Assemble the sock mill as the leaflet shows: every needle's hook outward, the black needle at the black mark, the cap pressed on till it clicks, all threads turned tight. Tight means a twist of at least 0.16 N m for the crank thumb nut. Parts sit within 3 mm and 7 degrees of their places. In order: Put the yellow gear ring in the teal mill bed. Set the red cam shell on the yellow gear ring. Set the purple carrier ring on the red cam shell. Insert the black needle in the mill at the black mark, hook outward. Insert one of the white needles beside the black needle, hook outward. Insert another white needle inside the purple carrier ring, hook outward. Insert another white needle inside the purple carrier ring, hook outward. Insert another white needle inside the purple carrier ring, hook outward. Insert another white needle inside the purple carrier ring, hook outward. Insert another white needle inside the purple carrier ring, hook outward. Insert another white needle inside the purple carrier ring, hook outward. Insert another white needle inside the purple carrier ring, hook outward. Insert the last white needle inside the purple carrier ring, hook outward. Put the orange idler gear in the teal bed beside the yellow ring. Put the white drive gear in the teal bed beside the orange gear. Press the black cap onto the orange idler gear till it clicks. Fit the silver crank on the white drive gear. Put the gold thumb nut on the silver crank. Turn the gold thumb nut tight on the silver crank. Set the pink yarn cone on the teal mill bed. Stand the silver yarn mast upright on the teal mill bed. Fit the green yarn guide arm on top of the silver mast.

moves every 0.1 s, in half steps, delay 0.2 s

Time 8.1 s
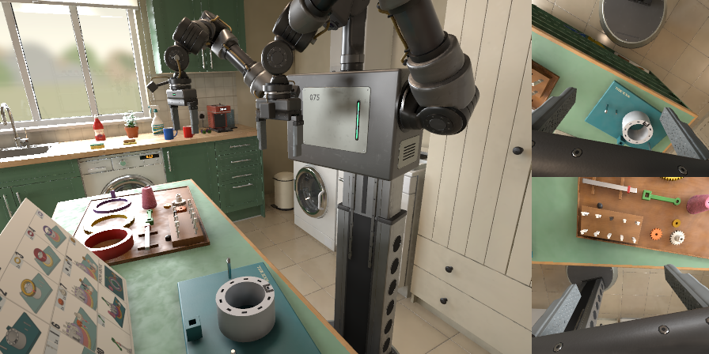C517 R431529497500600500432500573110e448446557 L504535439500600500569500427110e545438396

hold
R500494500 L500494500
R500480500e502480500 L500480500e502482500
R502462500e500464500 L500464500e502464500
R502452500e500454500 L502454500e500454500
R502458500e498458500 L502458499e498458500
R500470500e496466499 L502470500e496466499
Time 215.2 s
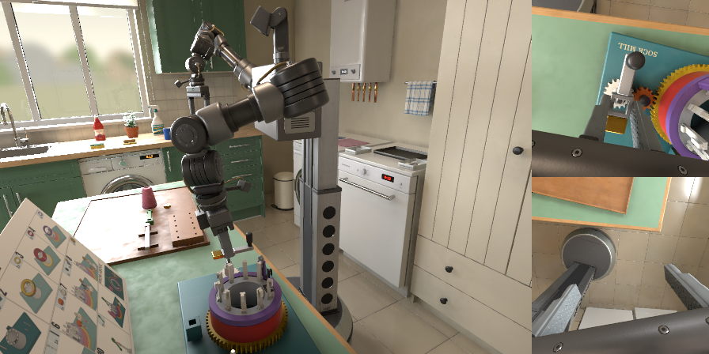C517 R420528604500600500428500570110e427436663 L471589413516599506535500406027e515496413

hold
hold
L502502500
L502506500500502500500
L500510500500504500500
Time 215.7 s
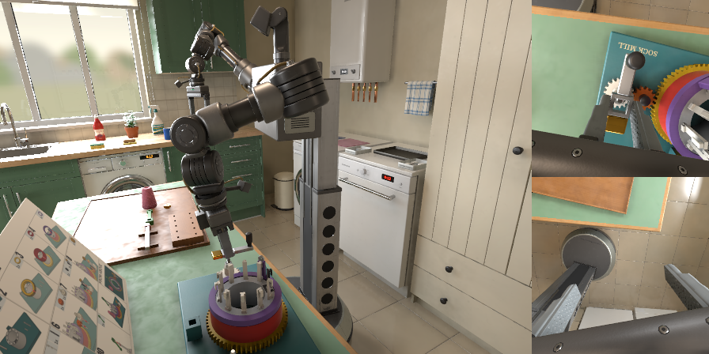C517 R420528604500600500428500570110e427436663 L471589413516599506535500406027e514496413

L500510500
L500512500
L500512500
L500512500
L500510500
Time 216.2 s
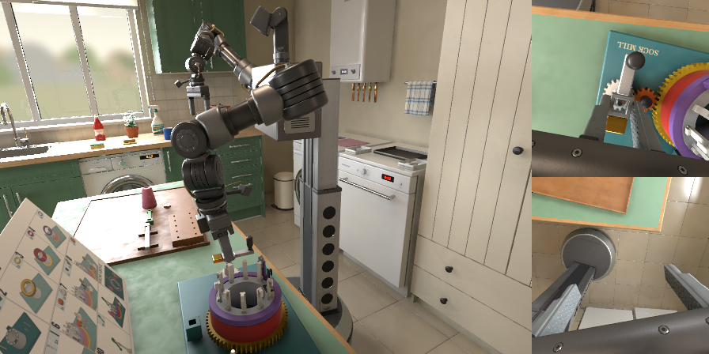C517 R420528604500600500428500570110e427436663 L471592413516599506533500406027e514497413

L500510500
L500512500
L501512502
L501512502
L500510500
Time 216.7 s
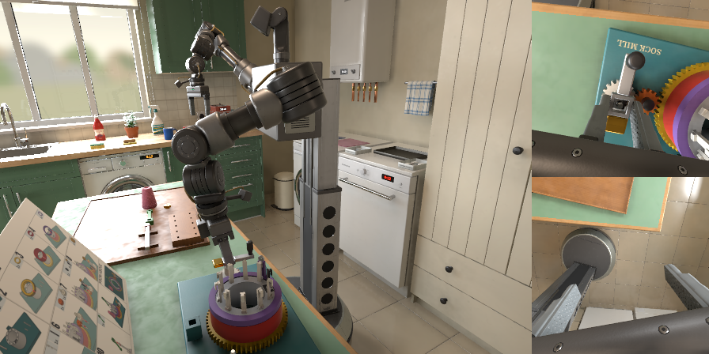C517 R420528604500600500428500570110e427436663 L471595413516599506533500406027e513498413

L500510500
L500508500
hold
hold
L500502500500500500510
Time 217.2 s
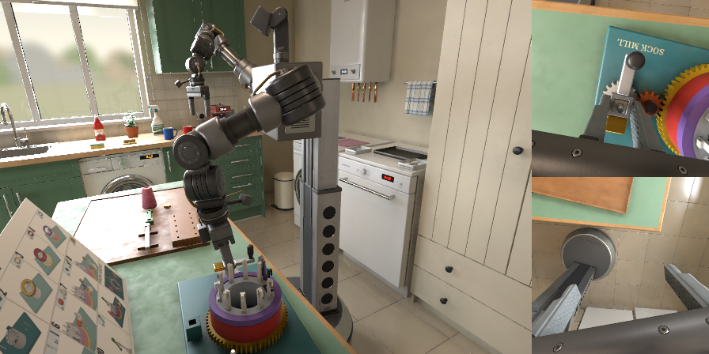C517 R420528604500600500428500570110e427436663 L471598413516599506533500406027e512499413

L500502500500500500509
hold
hold
L500492502
L500468502
L497442505500502500500
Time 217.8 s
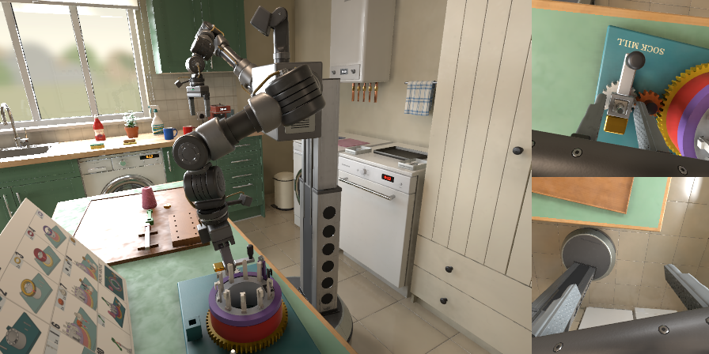C517 R420528604500600500428500570110e427436663 L471598413516599506533500406037e512499413

L490424518502510500500e508466500
L477424538503522503504e491454504
L455452568505538505500e468462507
L439484592505552505500e435476513
L430508605507560506500
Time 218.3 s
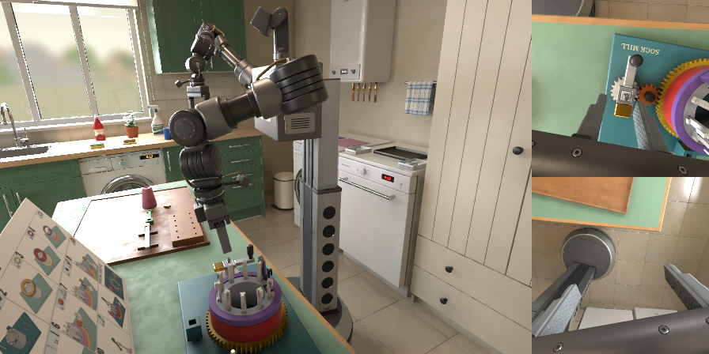C517 R420528604500600500428500570110e427436664 L469585416515599506526501404036e514493413

L427514608507562506500
L432516607509560506500
L431516609507560506500
L432514605506560508500e404498541
L432516607506560508500e402498549
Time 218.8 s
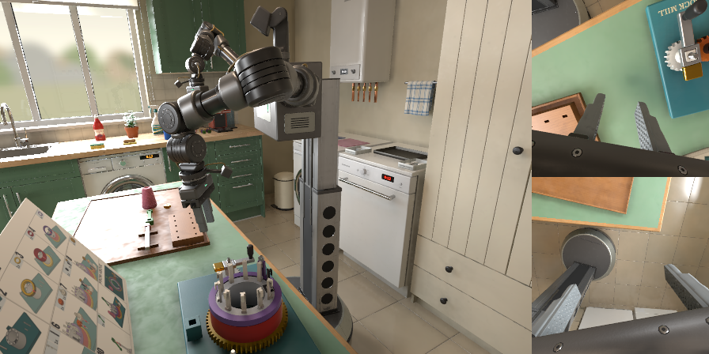C517 R420528604500600500428500570110e427436663 L452585441513599504478507403040e494490418

L432516605506560508500e405500556
L432516607505560505500
L430514605504560507500
L430514605504558507500
L432516605504560507500
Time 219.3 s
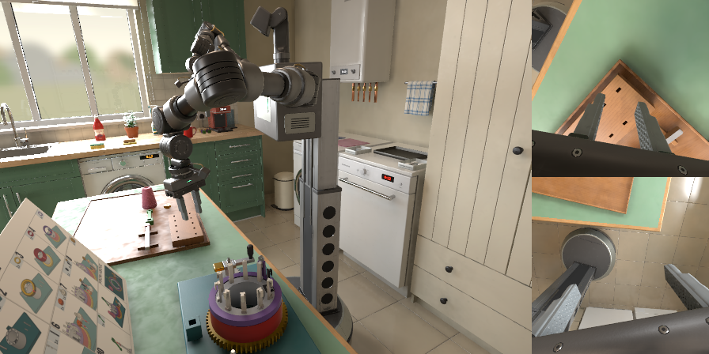C517 R420528604500600500428500570110e427436663 L436589468509600503431508428040e470490431

L432514605503560505500e417504591
L432514607503560505500e421500601
L432514605501560506500
L432516605501560506500
L432516607501560506500
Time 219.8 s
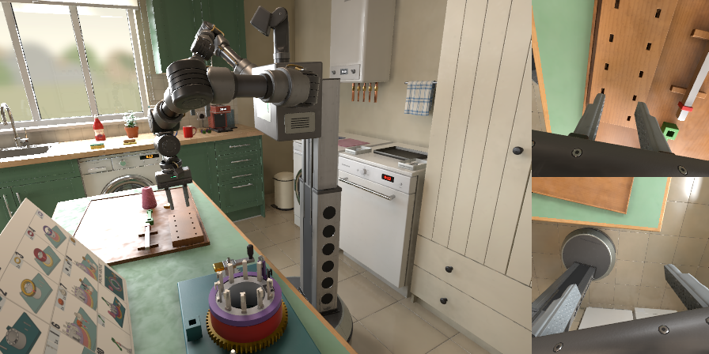C517 R420527604500600500428500570110e427436663 L418592494506600502404506472040e448492453

L432514603501558506500
L435514600501556506500
L444512588501550504500
L454510573501542504500e479504588
L465508551499530504500
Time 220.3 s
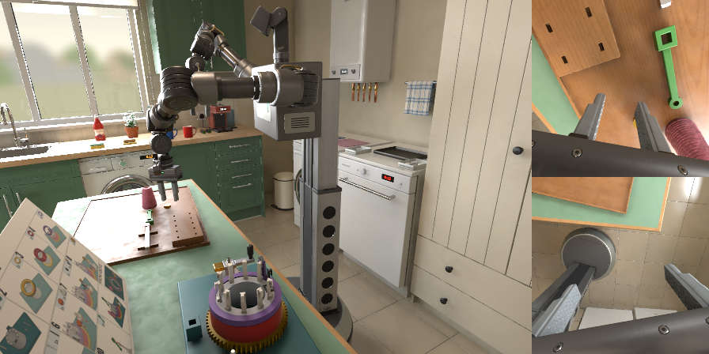C517 R420528604500600500428500570110e427436663 L401596520502600500403502523040e435495480

L476504533499520504500
L488502516500510502500
L497500505
hold
hold
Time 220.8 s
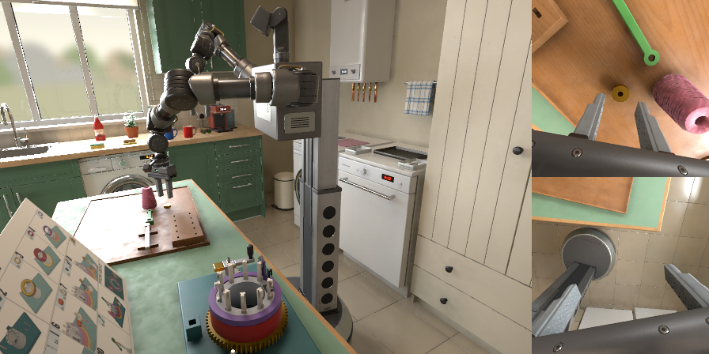C517 R420528604500600500428500570110e427436663 L393598533500600500411500547040e431496496

L500504500
L500522500
L502544500
L502554500
L500552498500502500460
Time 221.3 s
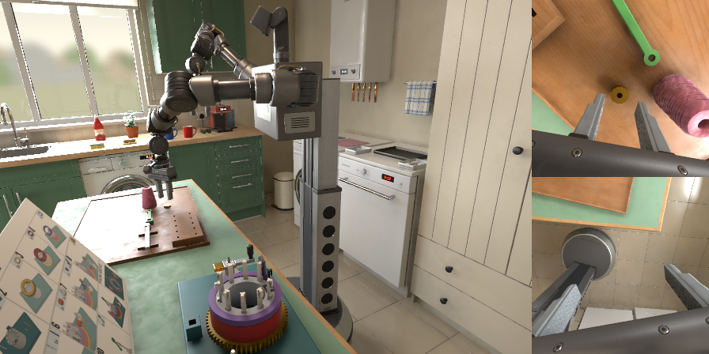C517 R420528604500600500428500570110e427436663 L393601533500600500411500546040e431498496

L500532498
hold
L500500500
hold
hold
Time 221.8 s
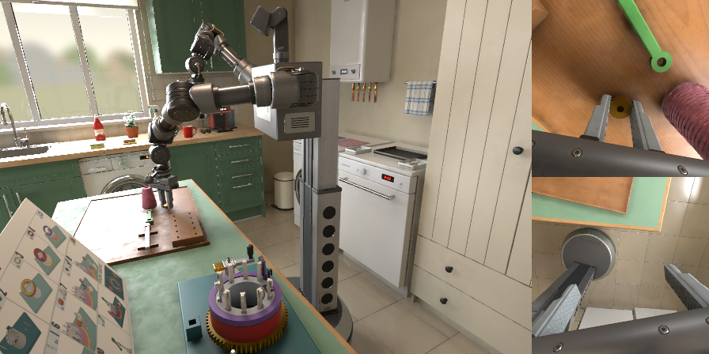C517 R420528604500600500428500570110e427436663 L394609533500600500412500547026e431505498

hold
L500480500
L500460500500498500500
L500448500500492500500
L500452500500486500500
L500468500500488500500
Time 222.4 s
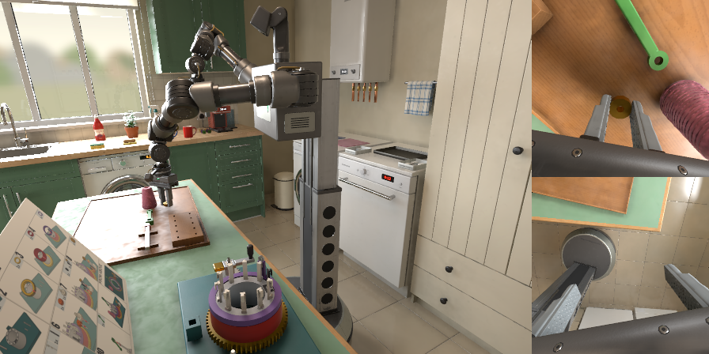C517 R420528604500600500428500570110e427436663 L393606533500600500412500547026e431502497

hold
hold
hold
B500500505
B500500519
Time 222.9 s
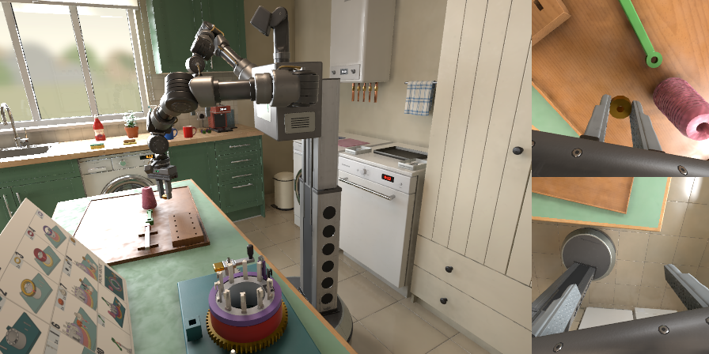C517 R420528604500600500428500570110e427436663 L393599533500600500409500540026e432498496

L503500497 B500500538
R499500494 B500500550
B500500551
B500500542
B500500524
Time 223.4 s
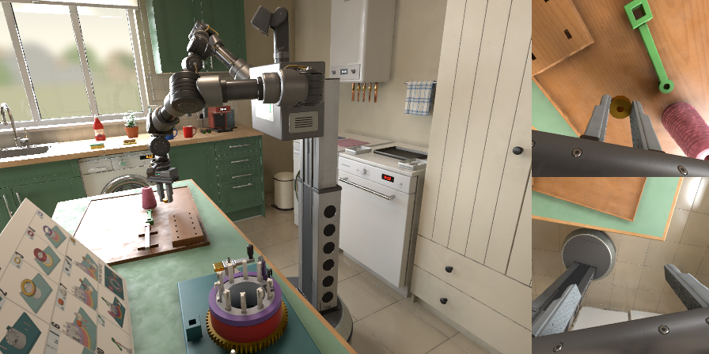C517 R418528595500600499422500563110e419436654 L398599521500600499405500532026e439498487

hold
R502500511 L498498508
hold
L500500500
L501500496
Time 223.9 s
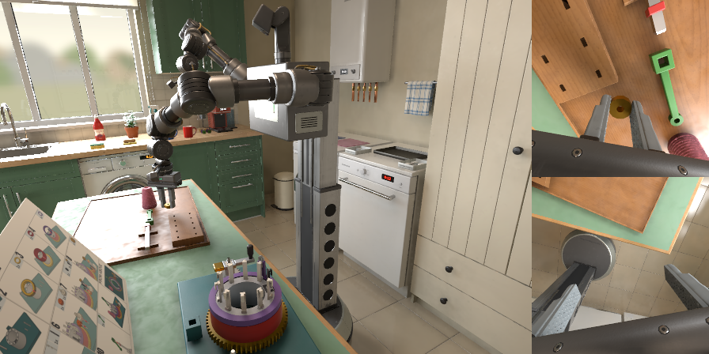C517 R417528585500600500417500556110e413436645 L403599510500600500403500524026e447498480

R501498496
hold
hold
hold
hold
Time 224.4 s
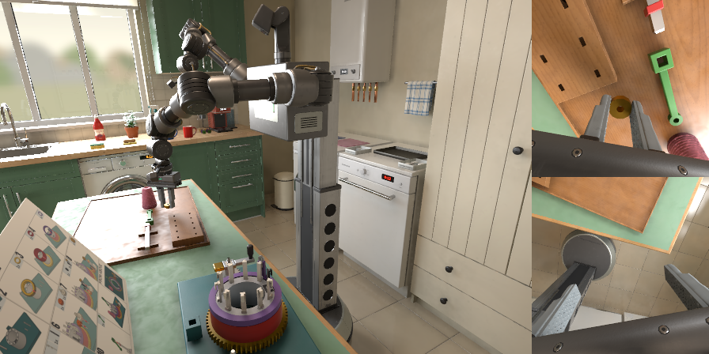C517 R417527585500600500417500556110e413436645 L403599510500600500403500524026e447498481

L503500497500498500500
L512496482500492500500
L525494465500484500500
L540490442500472500500
L553488422502464500500
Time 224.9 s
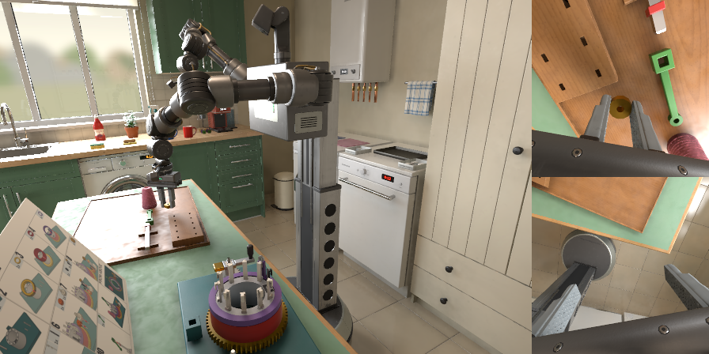C517 R417528585500600500417500556110e413436645 L404599510500600499402500522026e447498479

L563484408502456500500
L571484400500452498500e560482395
L573482398500452498500
L571482400500452500500
L571484400500450500500
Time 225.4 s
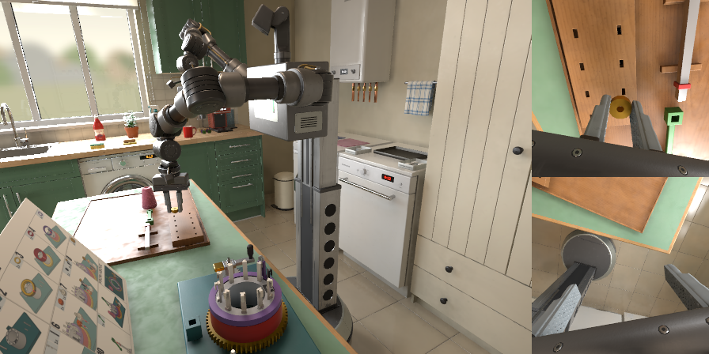C517 R417527585500600500417500556110e413436645 L417596490499600500401500490026e458496457

L571484398500450498500
L574484396500450498500e590490423
L574484396500452498500e595486428
L574482396500450500500e597486437
L571482398500450500500e600488441
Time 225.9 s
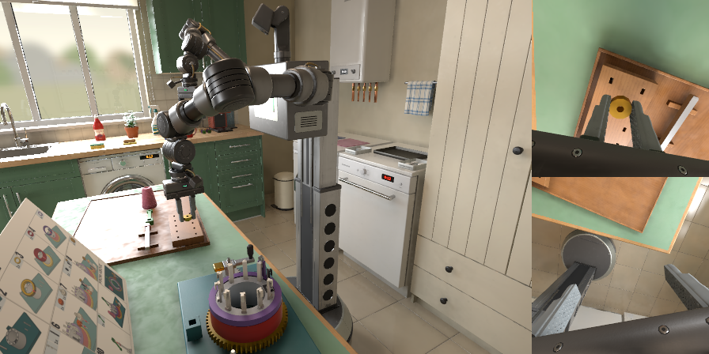C517 R417528585500600500417500556110e413436645 L434592465500600500414500450026e478493434

L571484398500450498500e595492453
L571484398500452498500
L571484398500452500500
L571482400498452500500
L570490402498452500500
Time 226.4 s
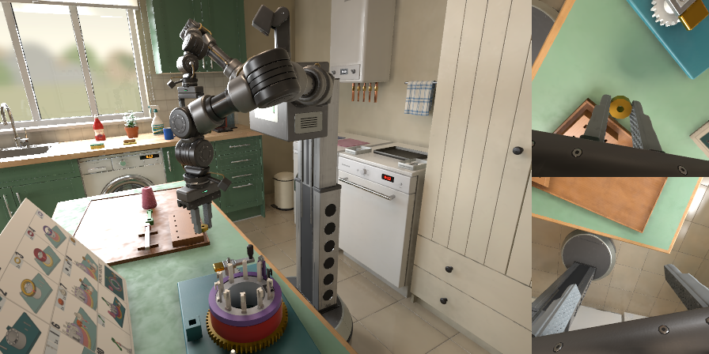C517 R417528585500600500417500556110e413436645 L452588439500600501442501418026e503491420

L565498408500454498500e572504484
L550514428500464498500e554506488
L534526451498476500500e526510496
L516524477498490500500
hold
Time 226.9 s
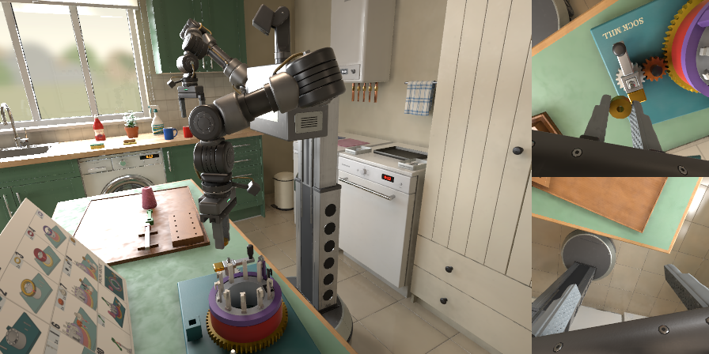C517 R417527585500600500417500556110e413436645 L468586416500600501478501402026e523492414

hold
hold
hold
hold
hold
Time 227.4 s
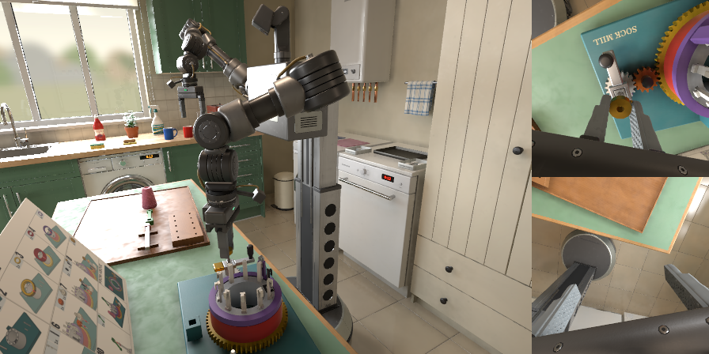C517 R417528585500600500417500556110e413436645 L470590413500600500483500402026e525493414

L502502500
L504506501
L504510499
L502512499
L500512500
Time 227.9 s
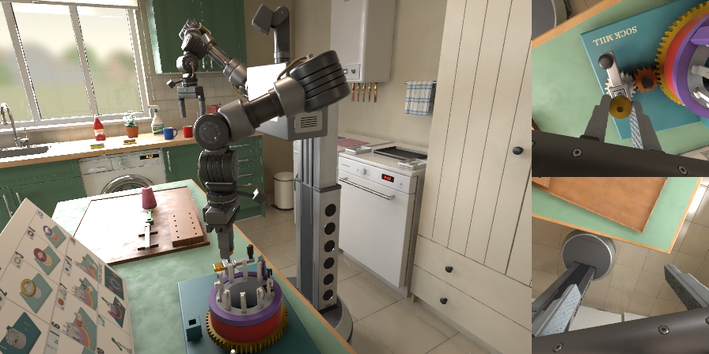C517 R417528585500600500417500556110e413436645 L471590413500600500482500402026e525494414

L500512500
L500512500
L500512500
L500508500
hold
